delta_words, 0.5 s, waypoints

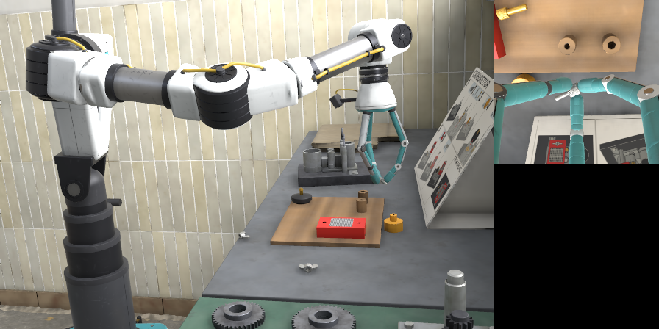R 256 386 1238, 2 100 -10, 73 5 69, 9, tips 0 -12 199, 7 4 199, -10 6 199. Base. Camera 468, -2 26 96, 100 7 0

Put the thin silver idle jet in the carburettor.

R left 6 up 53 away 27 tipaway 4 ccw 29 tipright 3 close 9t500506498i493496497m509493497 B500500500
